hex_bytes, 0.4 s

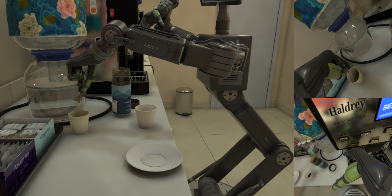R 19 10 1239, -3 67 -74, -94 23 24, 96, tips 15 -12 123, 21 106 124, 4 106 125, -13 107 122, -28 104 102. L -212 195 775, -20 98 2, 88 18 -44, 0, tips 15 -40 124, 17 -51 126, 7 -44 65, -10 -41 58, -22 -41 53. Camera 345, 0 28 96, 100 0 0

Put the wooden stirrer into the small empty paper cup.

80080080080080080000080080080080080080080080080080080080080080080080D83B96C7FA807802FFF800800800800800800800800800800800800800800800
